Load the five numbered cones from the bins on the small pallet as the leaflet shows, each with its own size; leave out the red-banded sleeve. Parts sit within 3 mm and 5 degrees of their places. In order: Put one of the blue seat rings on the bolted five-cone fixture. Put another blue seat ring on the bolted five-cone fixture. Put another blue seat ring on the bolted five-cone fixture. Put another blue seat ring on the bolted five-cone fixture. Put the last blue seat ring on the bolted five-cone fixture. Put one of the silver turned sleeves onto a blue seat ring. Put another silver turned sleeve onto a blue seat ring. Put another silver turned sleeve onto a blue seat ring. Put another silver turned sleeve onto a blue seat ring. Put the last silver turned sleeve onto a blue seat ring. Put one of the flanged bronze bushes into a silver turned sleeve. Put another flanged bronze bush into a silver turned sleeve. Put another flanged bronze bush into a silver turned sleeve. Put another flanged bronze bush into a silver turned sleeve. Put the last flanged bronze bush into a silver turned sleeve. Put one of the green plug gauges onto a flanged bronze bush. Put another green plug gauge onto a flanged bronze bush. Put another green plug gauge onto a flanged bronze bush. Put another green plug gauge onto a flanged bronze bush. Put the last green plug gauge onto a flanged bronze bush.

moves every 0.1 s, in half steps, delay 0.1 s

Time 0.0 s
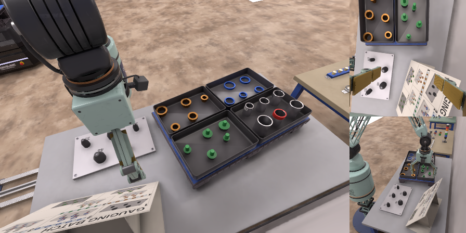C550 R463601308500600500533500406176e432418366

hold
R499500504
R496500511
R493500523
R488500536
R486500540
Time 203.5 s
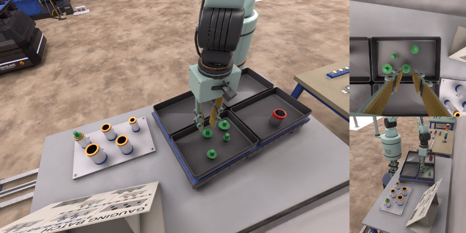C550 R522625344499600500406499467039e545442406

R506510500
hold
hold
hold
hold
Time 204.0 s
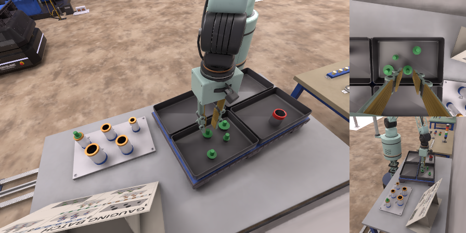C550 R523626344500600500406500467039e544443405

R499508497
R499518497
R501530498
R500534500
R500526500
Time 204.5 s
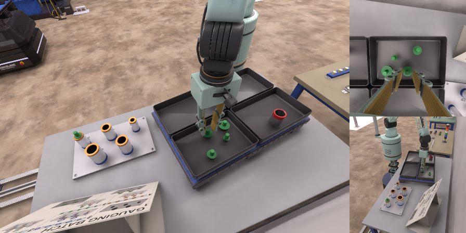C550 R523632344500600500406500467039e543447402

R500516500
R500508500
hold
hold
R500498500500500500461
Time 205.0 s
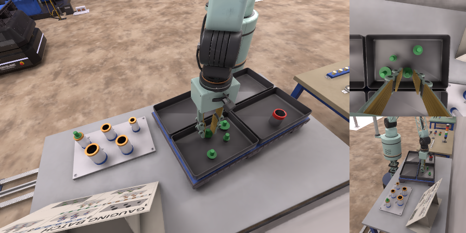C550 R523634344500600500406500467039e543448401

hold
hold
hold
hold
hold
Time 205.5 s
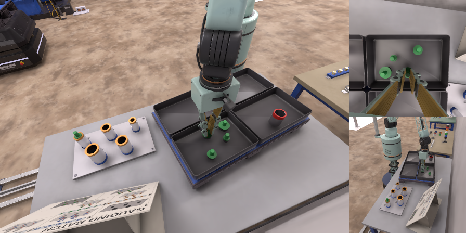C550 R523634344500600500406500467015e543448401

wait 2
R500490500
R500474500
R496448500
R485430500
R458428498
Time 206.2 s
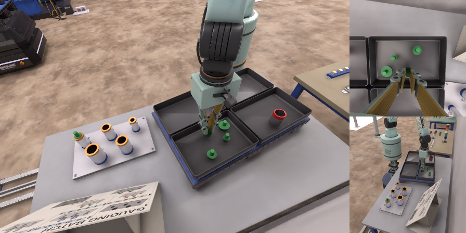C550 R522624344499600500406499467015e544442406

R431440496
R405462494
R395480494
R388496494
R388504494
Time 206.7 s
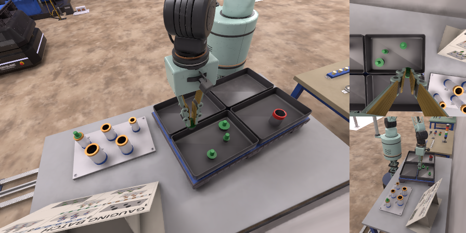C550 R500615343501600501406502467015e530442412

R388508494
R388512494
R388514494
R388514494
R388512494
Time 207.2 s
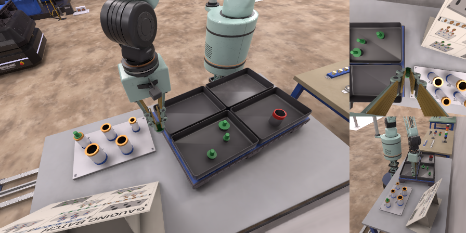C550 R470617341502600501406502467015e513453412

R388514494
R395518494
R401522495
R420522496
R439522495
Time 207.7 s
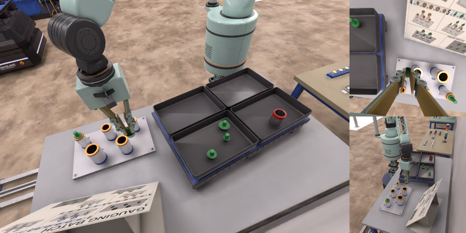C550 R441622340502600501406502467015e497467413

R465522497
R483518500
R494510500
hold
R501498498
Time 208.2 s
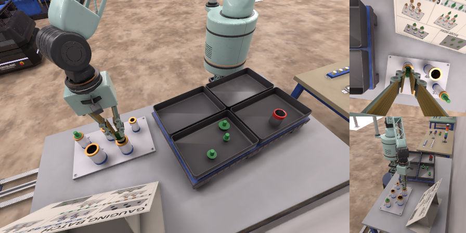C550 R434626340500600500406500467015e494470412

hold
hold
hold
R501506498
R501514498
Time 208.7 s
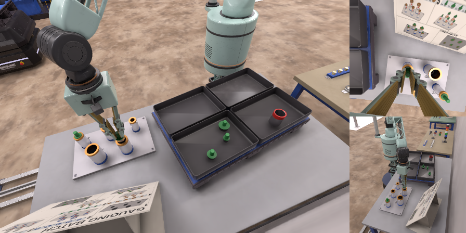C550 R434627339500600500406500467015e494471412

R501522498
R500524500
R500522500
R500520500
R500510500
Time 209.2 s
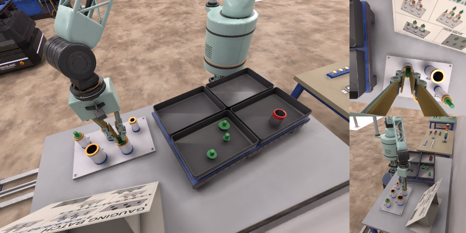C550 R434633339500600500406500467015e493475410

hold
hold
R500502500500500500514
R500502500500500500513
hold
hold
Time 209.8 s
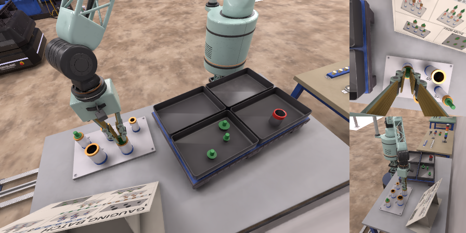C550 R434633339500600500406500467026e493475410

hold
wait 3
R500490500
R500476500
R502452501
R507436499500500500506
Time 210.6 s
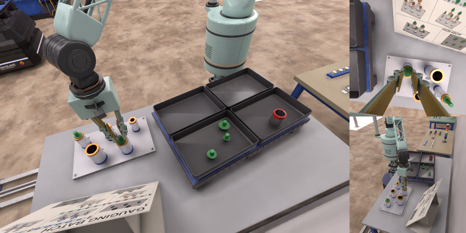C550 R434628339500600500406500467028e494471412

R524428494
R545432490
R573450484
R594468481
R603488479
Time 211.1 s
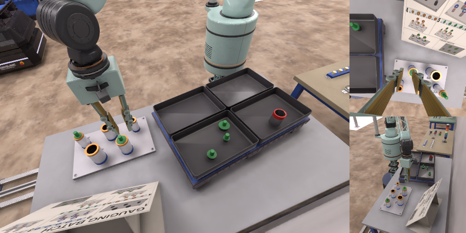C550 R449612336499600499406499467034e506457413

R603500479
R603508479
R603514479
R605514480
R603514479
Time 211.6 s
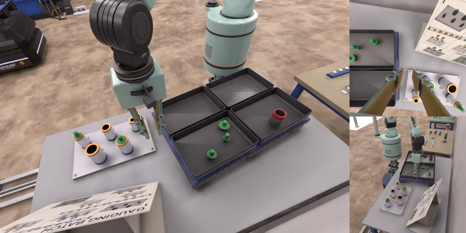C550 R481615330498600500406499467034e522452408

R603514479
R603516479
R603518479
R603518481
R596520480
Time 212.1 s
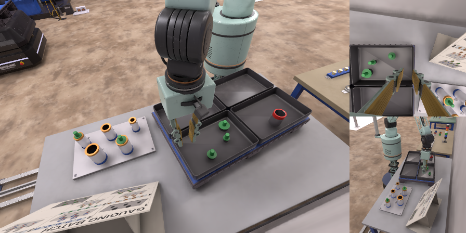C550 R506619324498600500406499467034e538450401

R589522482
R571524485
R554522489
R530520495
R516516498
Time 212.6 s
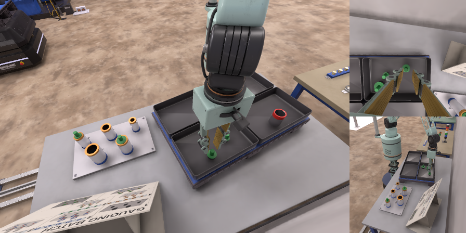C550 R524625321499600501406499467034e547453396

R504508500
R500502500
hold
hold
hold
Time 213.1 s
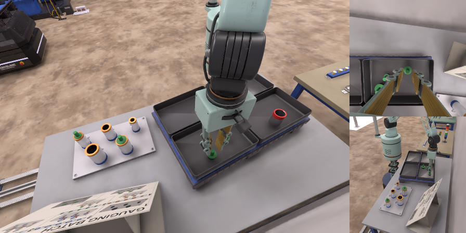C550 R524626321500600500406500467034e547453396

R499508497
R499516497
R498528499
R500534500
R500530500
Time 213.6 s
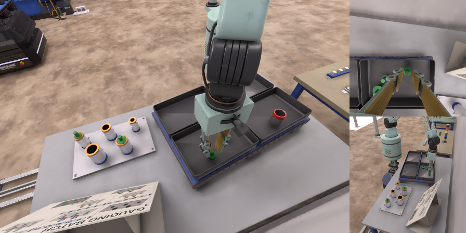C550 R524633320500600501406500467034e546457393

R500518500
R500506500
hold
hold
R500498500500500500466
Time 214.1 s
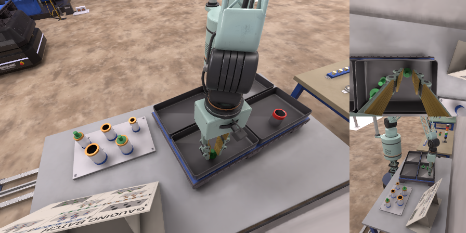C550 R524634320500600500406500467034e546459392

R500500500
hold
hold
hold
hold
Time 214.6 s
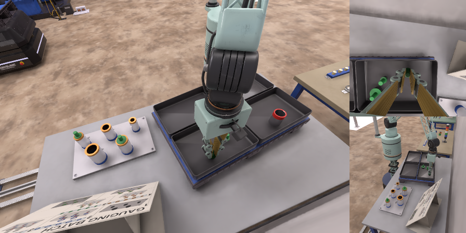C550 R524634320500600500406500467015e546459392

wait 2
R500488500
R500474500
R495450502
R488432504
R464426514
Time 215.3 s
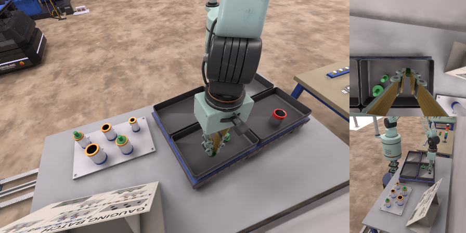C550 R523624321499600500406499467015e546452397

R438434520
R416452527
R404468530
R397484532
R396494534
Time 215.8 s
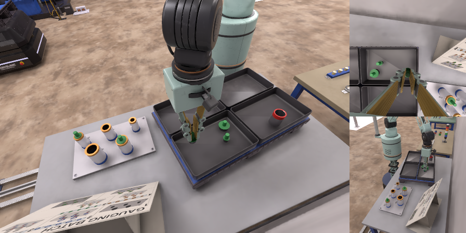C550 R500612328501600500406501467015e534446406

R396500534
R396502534
R396502534
R398504534
R398502534
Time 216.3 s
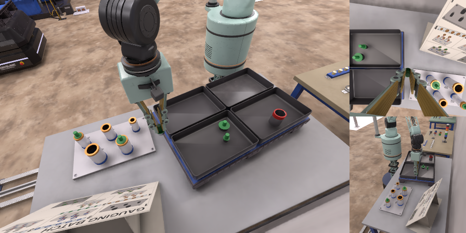C550 R472613338501600500406501467015e517449412

R396500534
R396502534
R396504534
R396504534
R396504534499500502500
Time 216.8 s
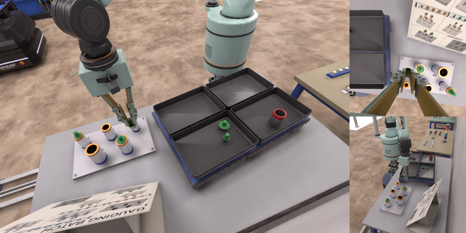C550 R443613347501600500406501467015e501455419

R399510533
R399516533
R406524531
R416534527
R439542519
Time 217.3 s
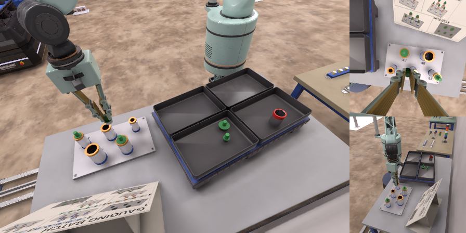C550 R417619356502600500406502467015e484467424

R461542512
R483534506
R496522500
R500510500
hold
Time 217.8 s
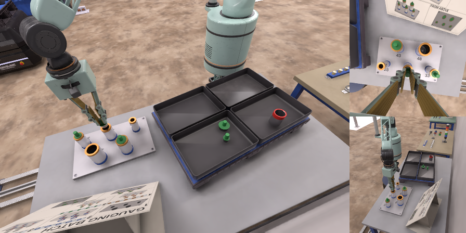C550 R412627358500600500406500467015e480473423

hold
R503500499
hold
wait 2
R500506500
R500514500
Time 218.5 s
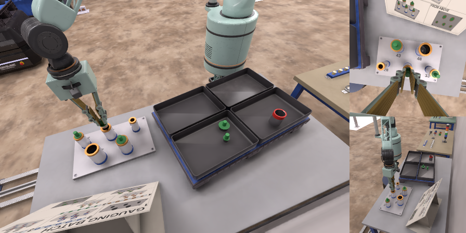C550 R412627358500600500406500467015e480473423

R500522500
R500524500
R500522500
R500518500
R500510500
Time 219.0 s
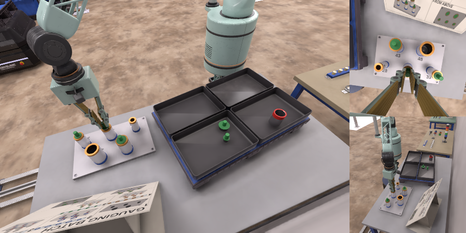C550 R412633358501600500406501467015e479477422

hold
hold
hold
R500504500500500500515
R500504500500500500513
hold
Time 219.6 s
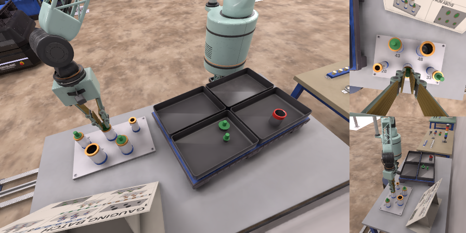C550 R412634358500600500406500467015e479476422

hold
hold
hold
hold
hold
R500488500
